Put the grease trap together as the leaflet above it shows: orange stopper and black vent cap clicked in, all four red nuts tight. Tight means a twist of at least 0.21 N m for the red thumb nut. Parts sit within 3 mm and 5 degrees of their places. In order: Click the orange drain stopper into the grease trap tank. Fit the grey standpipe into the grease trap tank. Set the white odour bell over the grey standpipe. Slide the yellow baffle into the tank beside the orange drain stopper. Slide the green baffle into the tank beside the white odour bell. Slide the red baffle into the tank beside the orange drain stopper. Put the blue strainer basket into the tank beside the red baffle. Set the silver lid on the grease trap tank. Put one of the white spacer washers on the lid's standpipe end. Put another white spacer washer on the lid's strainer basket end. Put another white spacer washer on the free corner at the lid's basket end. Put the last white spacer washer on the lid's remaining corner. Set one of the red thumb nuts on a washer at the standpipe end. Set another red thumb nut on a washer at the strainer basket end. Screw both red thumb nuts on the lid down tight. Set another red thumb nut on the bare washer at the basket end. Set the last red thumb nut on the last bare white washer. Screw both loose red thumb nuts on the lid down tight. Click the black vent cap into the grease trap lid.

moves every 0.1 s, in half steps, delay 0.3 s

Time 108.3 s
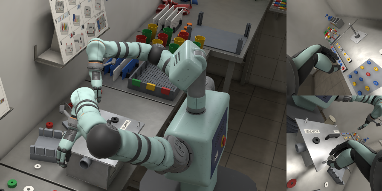C532 R481764658500600500507500400016t513524604i521552605m505554605e541734711 L466752544500600499533501595015t512474604i520447605m505447605e498693499

Rt501509498
hold
hold
hold
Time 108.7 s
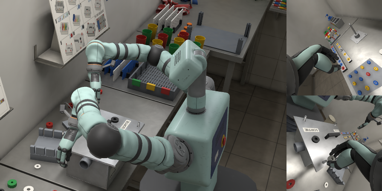C532 R481765657499600500507500400017t513524604i521552606m505554605e541734711 L466752545500600499533501595015t512474604i520447605m505447605e498693499

hold
R502498499
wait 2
R502508499497500499500
R504520498496500500500e497524499
R504522498496500500500
R503520501
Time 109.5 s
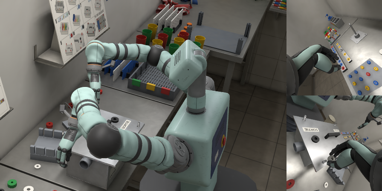C532 R481765657499600500507500400017t513524604i521552606m505555605e541734711 L466752545500600499533501595015t512474604i520447605m505447605e498693499

R503516501
R504512498
hold
hold
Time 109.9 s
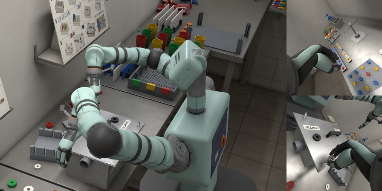C532 R481770657500600497507497400017t513524604i521552606m505555605e541739711 L466752545500600499533501595015t512474604i520447605m505447605e498693499

hold
R502510499
R502520499t501507499i499497499
R502520499t500502500i500499500m500499500
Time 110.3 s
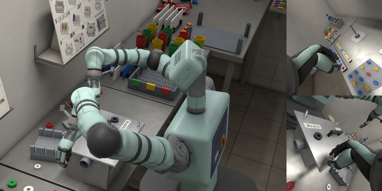C532 R481772657500600497507497400017t513524604i521552606m505554605e542740711 L466752545500600499533501595015t512474604i520447605m505447605e498693499

R502514499t500499500i500501500m500501500
R503506501i500502500m500502500
Rt500499500i500502500m500502500
Rt500497500i500503500m500503500
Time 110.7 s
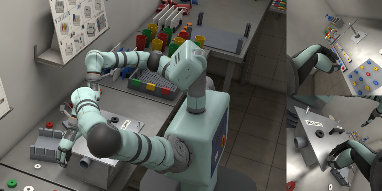C532 R481776657500600497507497400018t513523605i521552606m505555606e542742711 L466752545500600499533501595015t512474604i520447605m505447605e498693499

Rt500494500i500506500m500505500
Rt501493500i500506500m500504500
Rt501492500
R503496501 L502496504t500503500i500497500m500497500
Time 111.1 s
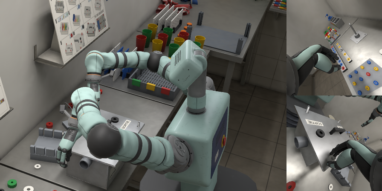C532 R481777657500600497507497400023t512522604i521556606m506558606e542742711 L466752544500600499533501595015t512474604i520447605m505447605e498693499

R503482501t500494500 L494500514500498500500t500509500i500492500m500492500
R503462501t500499500 L485508528500494500500i500491500m500491500
R506450499t500503500i499500499 L474526550500492500500
R514448497 L463546567500490500500m500497500
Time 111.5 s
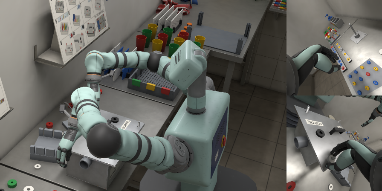C532 R481775657500600497507497400033t513515604i521561606m506561606e542741711 L465752546500600499532501595020t512477604i520444605m505444605e497693500

R536448495 L456560580500488500500
R554446492 L454566585501488502500
R557436484 L456568584503488501500
R548432479 L455568582503488501500
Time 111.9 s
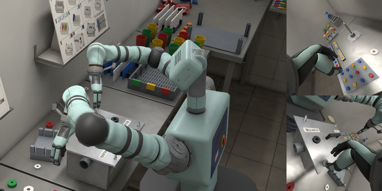C532 R483766657500600497507497400031t513517604i520560605m506561606e542737712 L459760557500600499526501597032t512483604i520438605m505438605e488694511

R532450479 L454570581501488502500
R517472484 L454572581501488502500
R507488492 L453572582504488503500
L453572582504488503500
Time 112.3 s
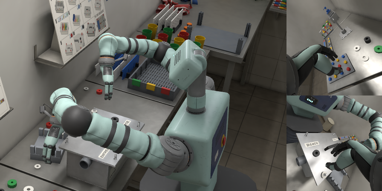C532 R494753653499600498507498400031t513517604i520561605m506561606e547732715 L448776576501600499516501599033t512483604i520438605m505438605e476704533

L457570577501488502500
L461566568502490504500
L472554549502494504500
L484536526
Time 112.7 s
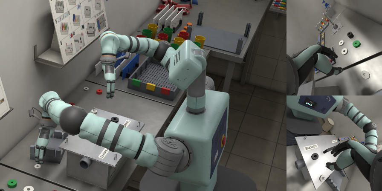C532 R495751652500600497507497400031t513517604i520561605m506561606e547730715 L436794597502600499505501600033t512483604i520438605m505438605e472724562

L494518510
L498504501501500502500
hold
hold
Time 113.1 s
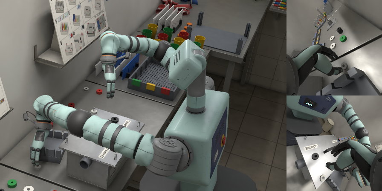C532 R495751652500600497507497400031t513517604i520561605m506561606e547730715 L432804605501600499502501600033t512483604i520438605m505438605e476735574

hold
hold
R500496496
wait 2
R503498496
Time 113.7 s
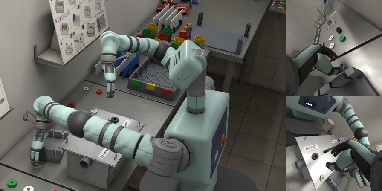C532 R495751652500600497507497400031t513517604i520561605m506561606e547730715 L432804605500600499502501600033t512483604i520438605m505438605e476735574

hold
hold
L504514495501498502500
L504532495t501497500i500503500m500503500
L503534496503500501500t501495500i500505500m500505500
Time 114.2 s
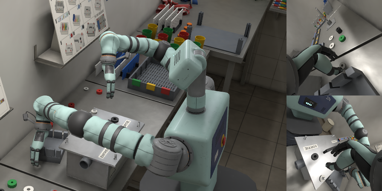C532 R495751652500600497507497400031t513517604i520561605m506561606e547730715 L432804605500600499502501600033t512483604i520438605m505438605e476735574

L503526496i500505500m500506500
L503514496t500496500i500506500m500506500
L503502496t500497500i500506500m500506500
Lt500497500i500506500m500505500
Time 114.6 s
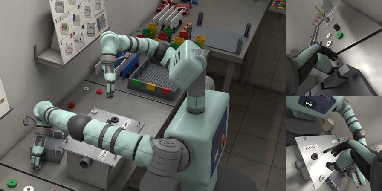C532 R495751652500600497507497400031t513517604i520561605m506561606e547730715 L432810605500600500501500600026t513480604i520441605m505441606e476739574

Lt500501500i500506500m500501500
Lt500498499i499502499m500502499
Lt501492498i499503498m500504498
Lt501486497i499504498m500506498
